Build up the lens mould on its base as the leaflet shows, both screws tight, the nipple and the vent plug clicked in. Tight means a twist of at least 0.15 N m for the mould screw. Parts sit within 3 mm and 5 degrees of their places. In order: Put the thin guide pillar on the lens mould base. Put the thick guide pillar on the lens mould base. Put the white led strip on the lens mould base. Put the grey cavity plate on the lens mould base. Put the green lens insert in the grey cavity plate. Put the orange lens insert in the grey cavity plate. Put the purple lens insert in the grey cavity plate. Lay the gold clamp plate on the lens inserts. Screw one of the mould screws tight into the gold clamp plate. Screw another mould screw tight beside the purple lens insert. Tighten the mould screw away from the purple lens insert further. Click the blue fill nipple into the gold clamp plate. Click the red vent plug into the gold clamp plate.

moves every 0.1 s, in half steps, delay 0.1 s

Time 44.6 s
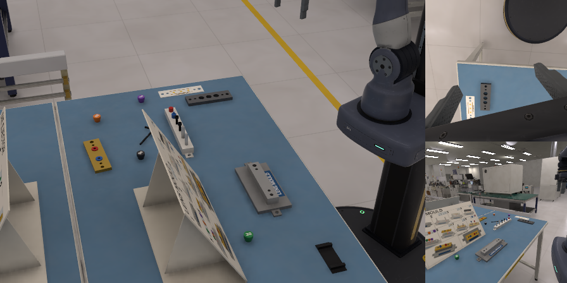C536 R568700712500600500561500421110e621616653

hold
B503497497
B509490488
R497500499 B517480477
B525471467
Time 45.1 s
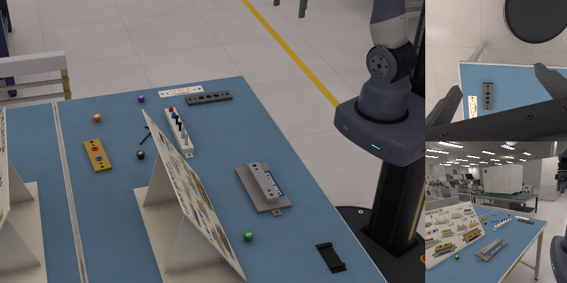C536 R565700716500600500558500419110e616616655

B532463458
B536457452
B539453448
B540452446
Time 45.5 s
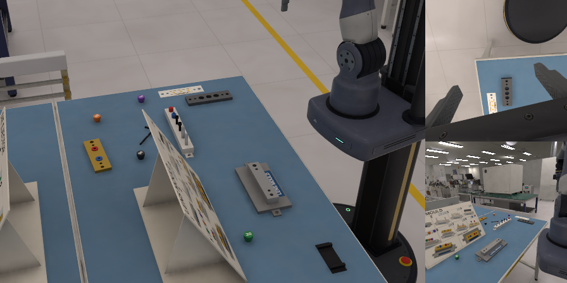C536 R552700733500600500546500411110e594616665

B539453447
B535458452
B530465459
B524472467
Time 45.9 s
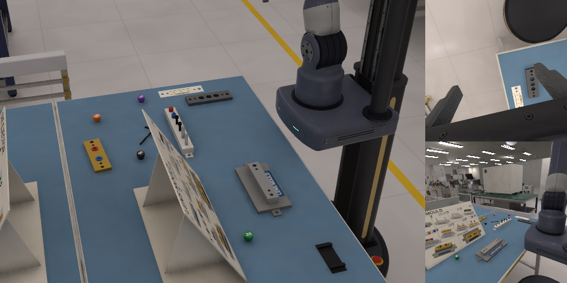C536 R542700751500600500533500405110e574616678

B517481478
B508491490
hold
hold
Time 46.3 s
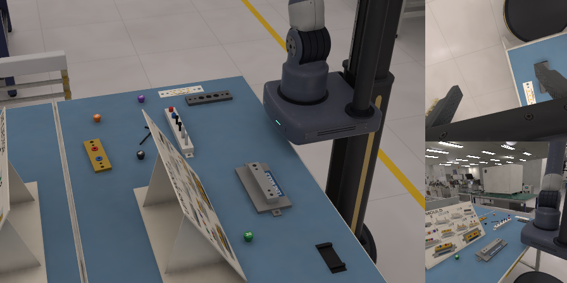C536 R540700757500600500529500404110e569616682

hold
hold
hold
hold
R494506483500502500460
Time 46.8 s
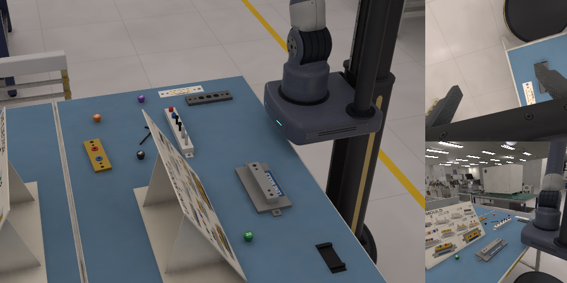C536 R540700757500600500529500404110e569616682

R485514462500506500460
R475522440500508500460
R470530420500510500460
R465536408500512500460
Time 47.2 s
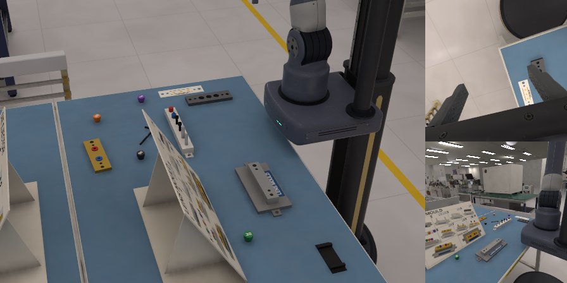C536 R535705745500600500523500403083e570615675

R463538405500514500460
R462536403500514500460
R462536403498514501466
R462538403498514501500
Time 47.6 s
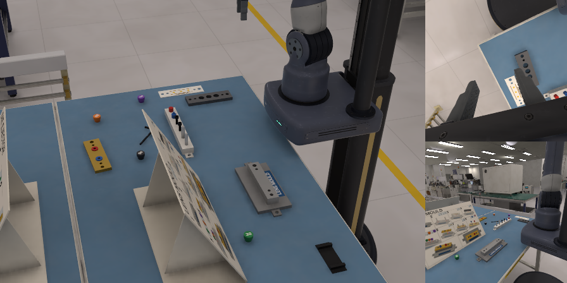C536 R527714724501600500513500401047e573614667

R462538403498514501500
R463538402498514501500
R463538402498514501500
R462538403498514501500
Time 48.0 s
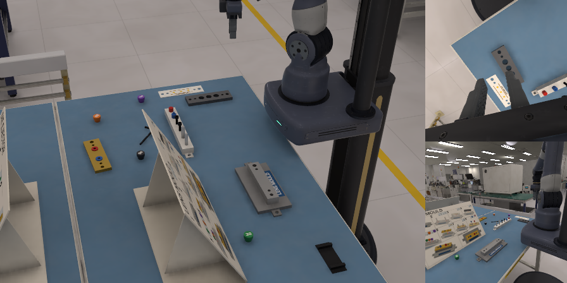C536 R519722703501600500502500400031e574614664

R461538406498514501500
R462538403498514501500
R461540402498514501500
R462538403498514501500
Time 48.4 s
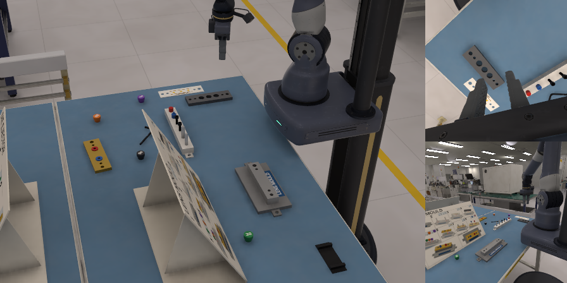C536 R510731682500600500491501400031e568614665

R462538403498514501500
R462540403498514501500
R460540404498512501500
R460538404498512501500
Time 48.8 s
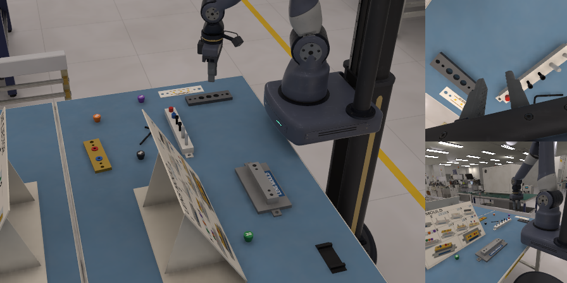C536 R502739661500600501481501402031e555616662

R459538403498514501500
R459540403498514501500
R460540404498514501500
R462538408498514501500
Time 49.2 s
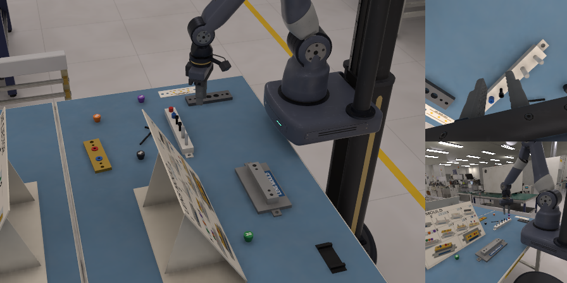C536 R493748641500600501471501404031e541621653

R465534416498512501500
R472526435498508501500
R482516457497506499500
R491508479
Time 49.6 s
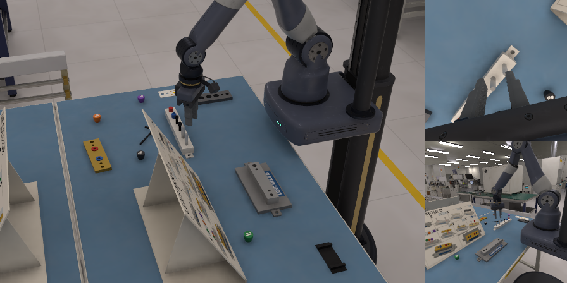C536 R487754626500600501464501407031e533627644

hold
hold
hold
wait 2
R500498504
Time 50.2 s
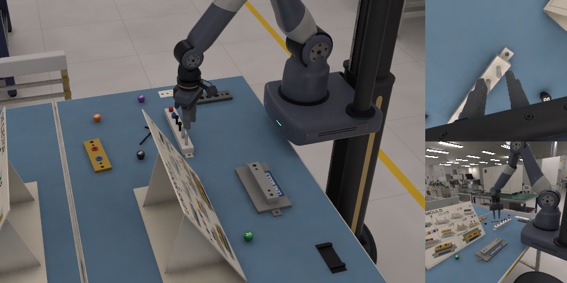C536 R487754625500600500464500407031e532627644

hold
R501498502
hold
hold
R494514502
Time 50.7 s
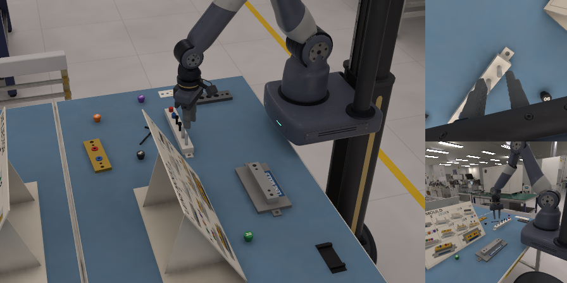C536 R487754626500600500464500407031e533627644

R489530502501500502500
R488546503
R489552502
R494546502
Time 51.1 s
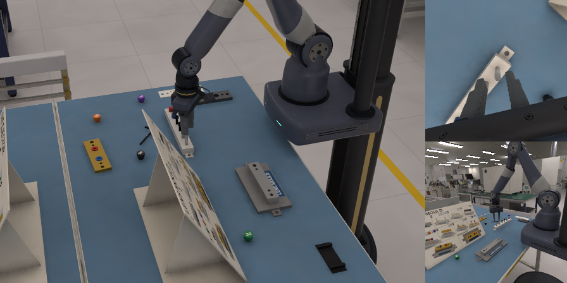C536 R484763626500600500464500407031e525633642

R498534501
R501518502
hold
hold
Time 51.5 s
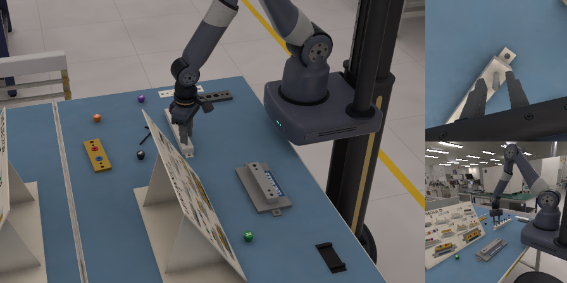C536 R484768626500600500464500407031e522636640

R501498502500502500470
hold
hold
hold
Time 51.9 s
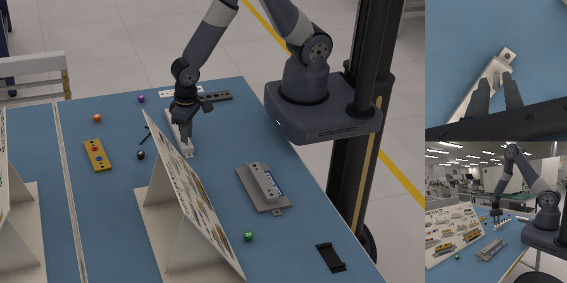C536 R484768626500600501463500407013e522636640

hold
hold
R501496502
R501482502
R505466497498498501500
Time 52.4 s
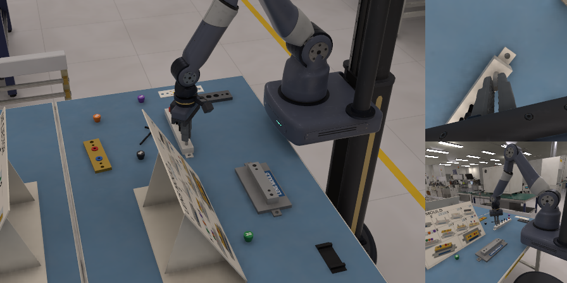C536 R484767626500600500463500407009e523635641

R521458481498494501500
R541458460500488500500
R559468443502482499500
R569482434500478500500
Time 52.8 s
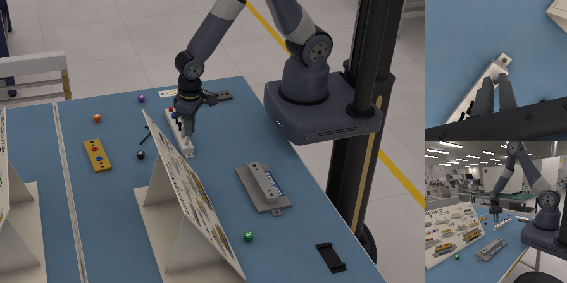C536 R490759620499600500470500405004e532629639

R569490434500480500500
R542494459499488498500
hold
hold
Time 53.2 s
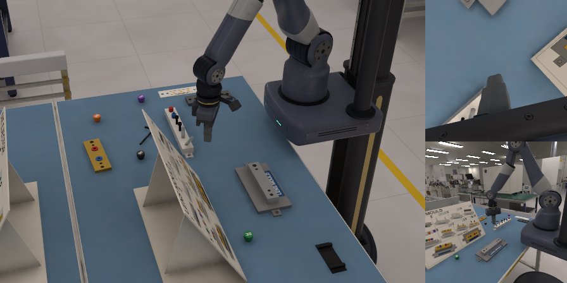C536 R501757608500600501481500402000e538627634

R498500504502504503530
R496500505507510507500
R491500508511518510500
R489502512513524513500
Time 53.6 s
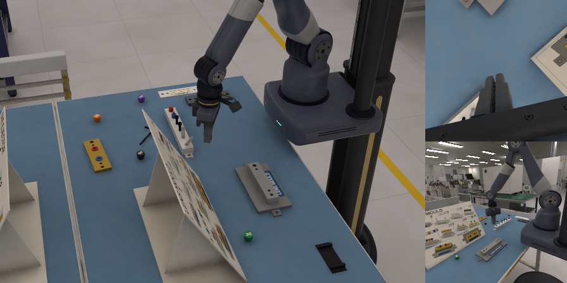C536 R500757609496600504476503403012e538628633

R487502513515526516500
R487502513517528520500
R485500514516528521500
R485500514514528522500
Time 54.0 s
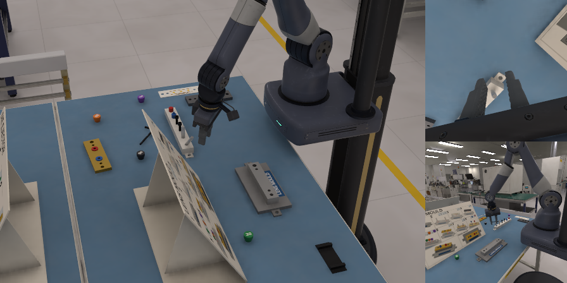C536 R497758612486597518456510411030e539629629

R486500516512526523500
R488500515512526523500
R487500513512526523500
R485500514512526526500
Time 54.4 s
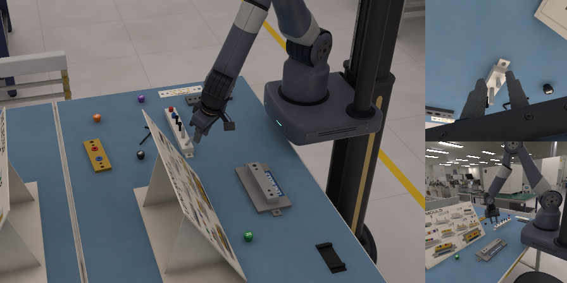C536 R494758615475592531437509423030e538631624

R485500514509524525500
R489500512508522523500
R492500510507516519500
R495498508506510513500
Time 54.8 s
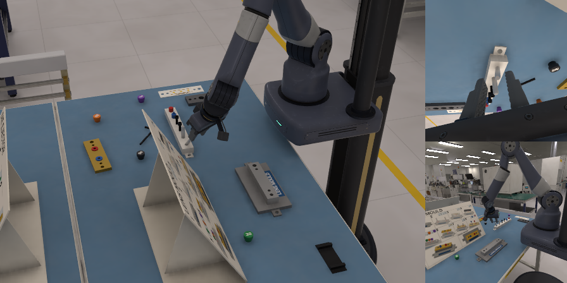C536 R491758617466584543424502435030e537634620

R499498506502506506500
R499500503
hold
hold
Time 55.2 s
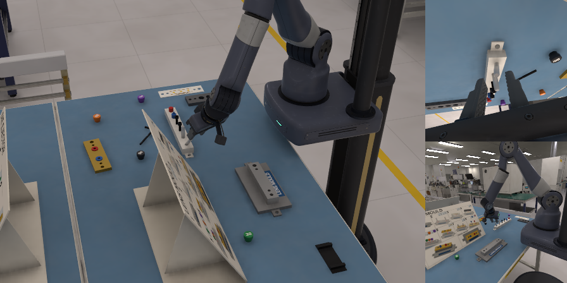C536 R491758618464582545421500438030e537635619

R495508508501500502500
R491518513
R489524516
R488528518
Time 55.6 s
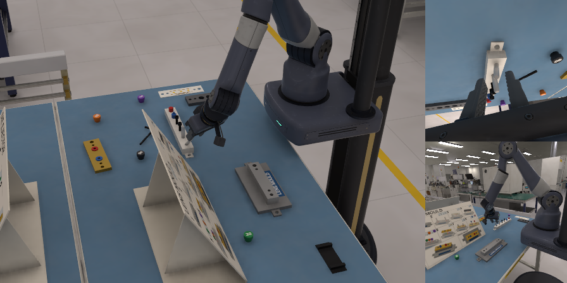C536 R489761619463581546421500438030e534637618

R488524518
R491518513
R495510508
hold
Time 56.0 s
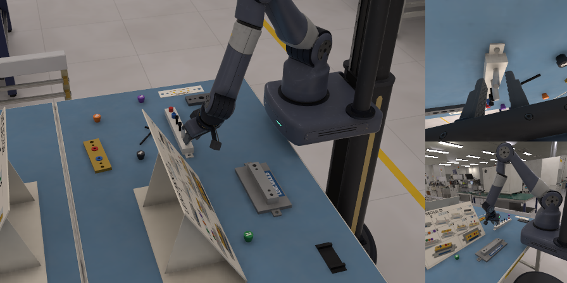C536 R487766622463581546422500438030e531640617

hold
R501498502500500500470
hold
hold
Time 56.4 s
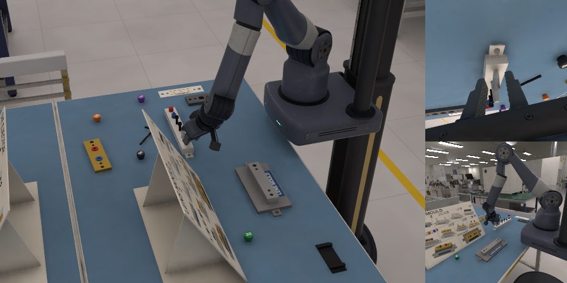C536 R487766622463581546422500438020e531640617

hold
hold
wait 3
R504492500
R507484496
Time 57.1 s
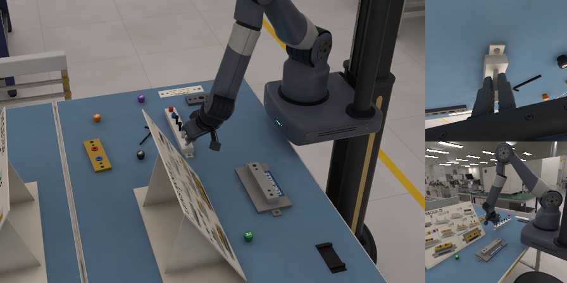C536 R487766622463581546421500438009e531640617

R507482493
R507482493
R509476492499498498500
R517472486500494496500
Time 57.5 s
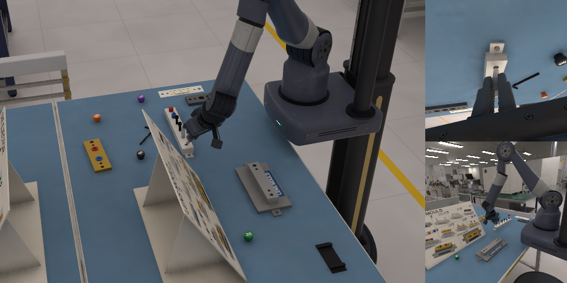C536 R488762620463581546422500438009e534637618

R533474469497488488500
R549482454497482481500
R560488445495476477500
R564492440494474475500
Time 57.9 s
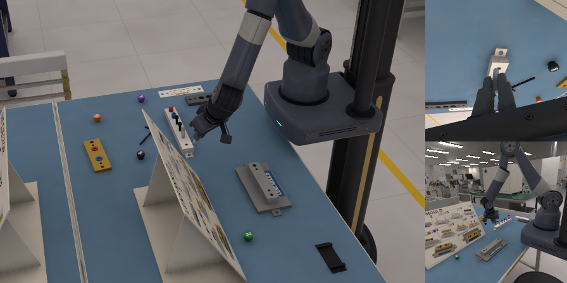C536 R496757612467585540429506430009e542632619

R565494439492474477500
R565494439492474477500
R565492439492474477500
R566494436490472478500
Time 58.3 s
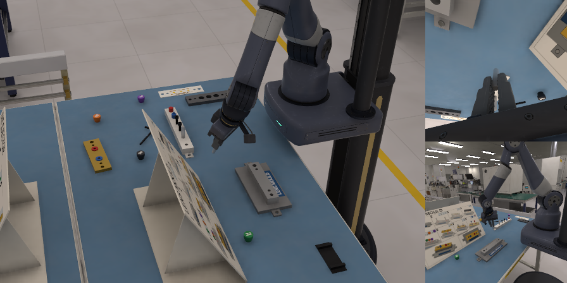C536 R511756598476592530446513417009e549630618

R564494437490472480500
R565492439490472480500
R564492440487472480500
R564494437487470480500
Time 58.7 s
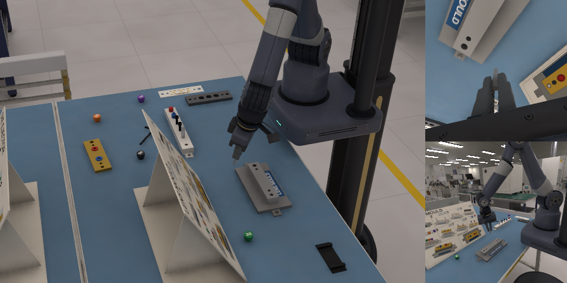C536 R525755584485597519467513406009e556629617

R564494437486470483500
R564494437488472484500
R559498443486474485500
R551504453487474487500
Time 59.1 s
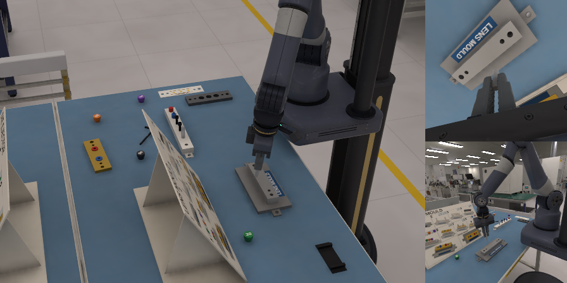C536 R538753570494600507490507401009e560629614

R534510468489480490500
R519514481493488493500
R507508493
R502502499
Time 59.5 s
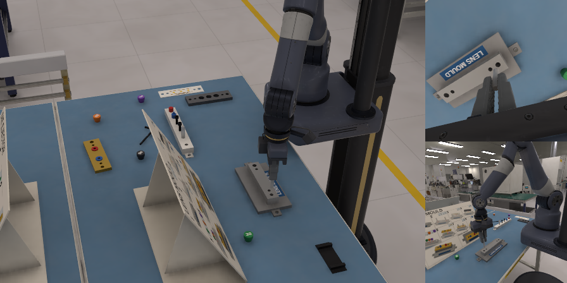C536 R545756564500600501503501400009e561630612

hold
hold
R499508503
R498518501
R498520501
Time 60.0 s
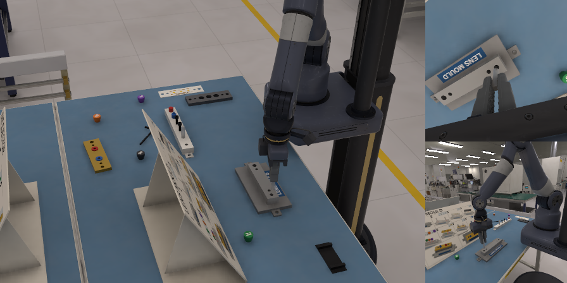C536 R545757564500600500503500400009e560631611

R498516501
R499512503
R499512503
R499516503
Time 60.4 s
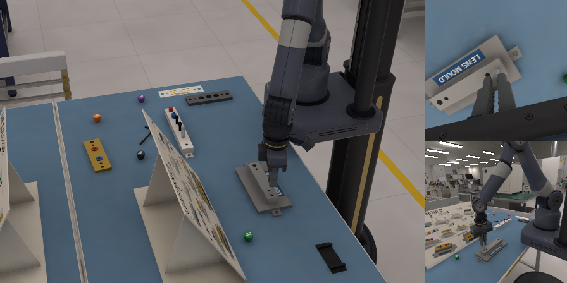C536 R545761564500600500503500400009e559633608

R499520503
R501520502
R501516502
R499508503
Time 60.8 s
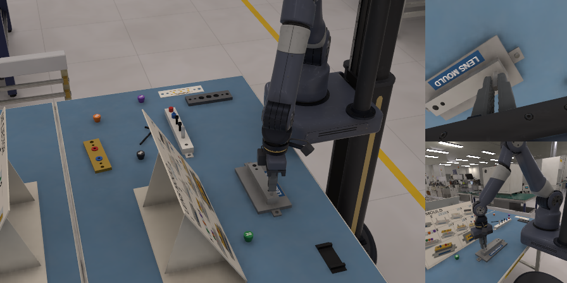C536 R545765563500600500503500400009e559636606

hold
hold
R502500503501498502511
hold
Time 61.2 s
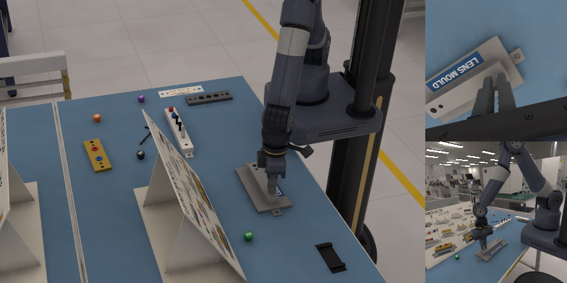C536 R545766563500600500503500400009e559636605

R499498503500500500500
R498498501
R500496500
R501480502
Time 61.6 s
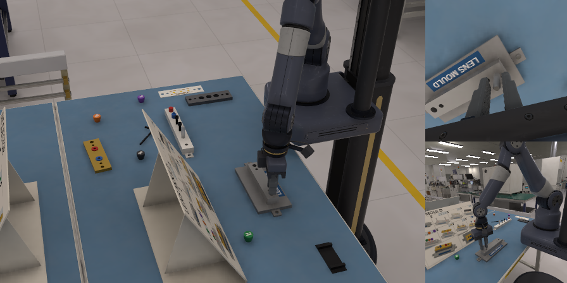C536 R545766564500600500503500400020e559636605

R497462507500500500510
R477454527
R454458551
R438472571500498500500
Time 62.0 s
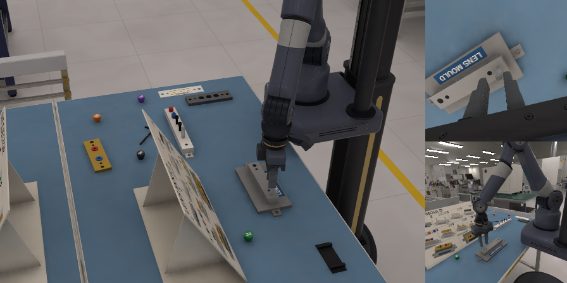C536 R541758567500600500504500400030e558630614

R431488578
R427496583500498500500
R425496584
R424496585
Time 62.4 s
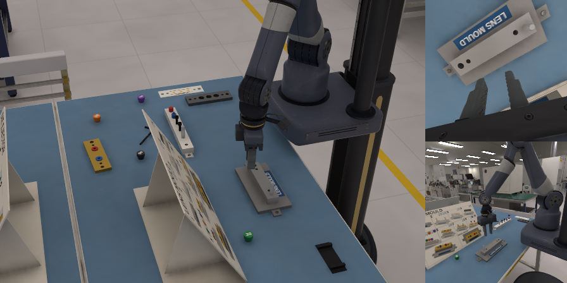C536 R526756584500600500505500400030e550626624

R425496586501498502500
R425498586
R425498584501498502500
R424498585500498500500
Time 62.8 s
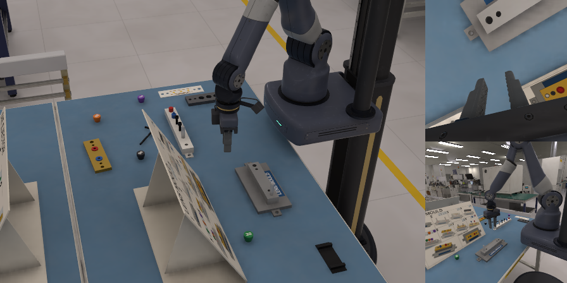C536 R510755603500600500506500400030e543625633

R424496585500498500500
R424496582501498502500
R427498583
R428502580501498502500
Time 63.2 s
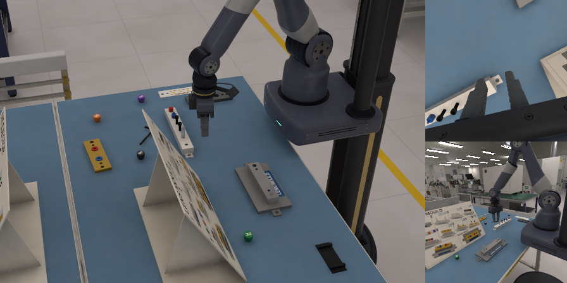C536 R494755621500600499507499400030e535626643

R433508574
R451514553501498502500
R471518533
R488512515
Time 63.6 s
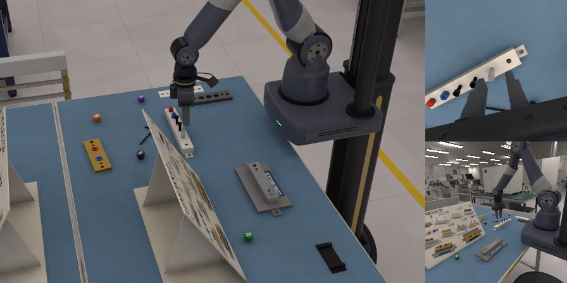C536 R482757634500600499508499400030e528629648

R496504505
hold
hold
hold
hold
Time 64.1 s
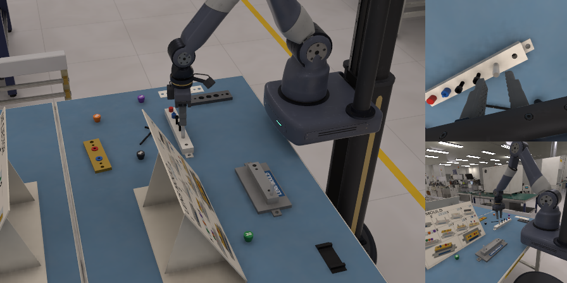C536 R481758635500600500509500400030e527630648

R501510502
R501522502
R501534502
R501540502
R500534500
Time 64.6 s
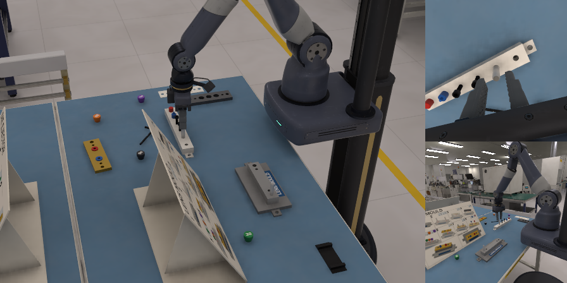C536 R481764635500600500509500400030e522634647

R500524500500498500500
R503512501
R501502502500500500500
hold
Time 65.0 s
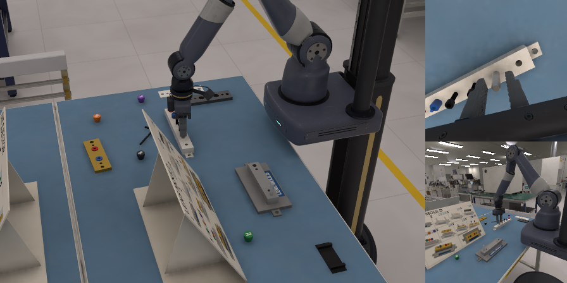C536 R481768635500600500509500400030e520636646

R501498502500500500470
hold
hold
hold
hold
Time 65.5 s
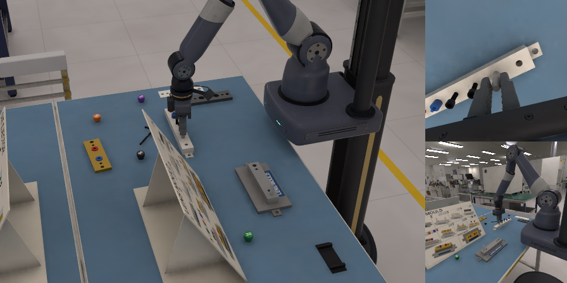C536 R481768635500600500509500400012e520636646

hold
R501496502
R500484500
R502468499
R506456498
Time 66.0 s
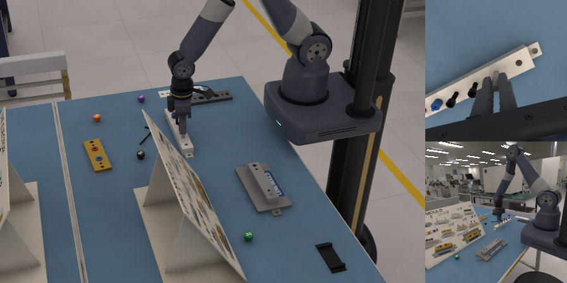C536 R481766635500600500509500400011e522634647

R513454494
R535462477500496500500
R561474458500494500500
R577486446500492500500
